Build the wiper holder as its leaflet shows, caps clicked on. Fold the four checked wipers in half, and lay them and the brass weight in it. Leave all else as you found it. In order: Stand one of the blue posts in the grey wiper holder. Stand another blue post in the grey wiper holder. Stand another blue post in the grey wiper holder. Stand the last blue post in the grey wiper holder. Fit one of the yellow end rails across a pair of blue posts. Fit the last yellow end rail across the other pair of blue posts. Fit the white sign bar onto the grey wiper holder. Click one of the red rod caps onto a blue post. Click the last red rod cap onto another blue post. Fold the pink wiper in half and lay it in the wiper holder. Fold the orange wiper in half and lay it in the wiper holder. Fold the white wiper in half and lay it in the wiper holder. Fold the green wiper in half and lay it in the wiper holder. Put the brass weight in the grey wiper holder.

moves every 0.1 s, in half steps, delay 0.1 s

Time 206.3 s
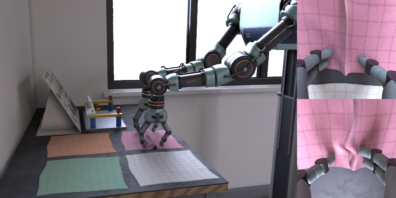C511 R498608592497600492401496483041t500475643i512528645m488537646e572534626 L506608544496600506599503517044t500527644i512470645m488462646e586531543

Rt500499502m500489500 Lt500500501m500511499
Rt500487503i500508502m500499501 L511504502i500501501m500509500
Rt500479503i500517502m500509502 Lt500511503i500492502m500502501
Rt500482502i500511501m500505501 Lt500515502i500487502m500496501
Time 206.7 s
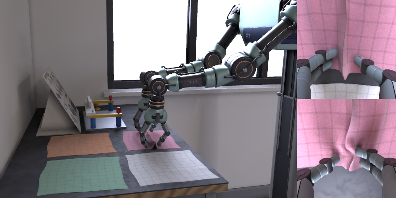C511 R498608592497600492402495483033t500478644i512524645m488532646e573534626 L506608544495600506598504517032t500522643i512477645m488469646e586531543

Rt500481502i500508501m500508501 Lt500516502i500486501m500492501
Rt500483501i500503500 Lt500514501i500491500m500491500
Rt500484501m500507500 Lt500513500m500491500
Rt500485501m500505500 Lt500512500m500492500
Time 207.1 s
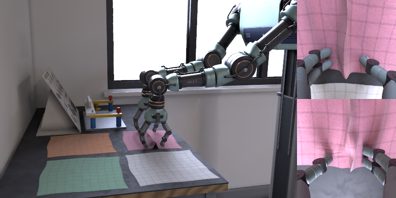C511 R498608592497600492401496483055t500465645i512537647m488537647e573534626 L506608544496600506598503517051t500533645i512464647m488466647e586531543

Rm500505500 Lt500511500m500493500
Rt500497501i500498500m500499500 Lt500503501m500497501
Rt500508499i500493499m500492499 Lt500492500i500505499m500504500
Rt500519497i500485498m500484498 Lt500482498i500512498m500512499
